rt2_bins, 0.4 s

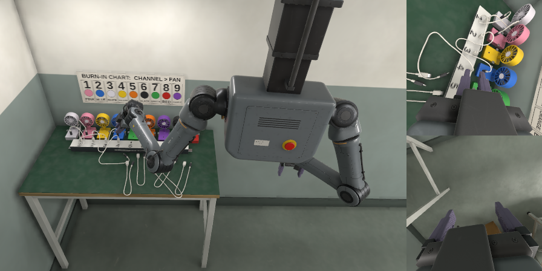R 219 -235 61, 0 0 -100, 0 -100 0, 94. L 367 694 155, 18 53 -83, 91 24 35, 21. Base. Camera -835 251 1133, 78 -1 -63, 4 -100 7

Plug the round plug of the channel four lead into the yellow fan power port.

0 128 128 128 128 128 128 0 109 143 129 124 85 152 199 128 128 128
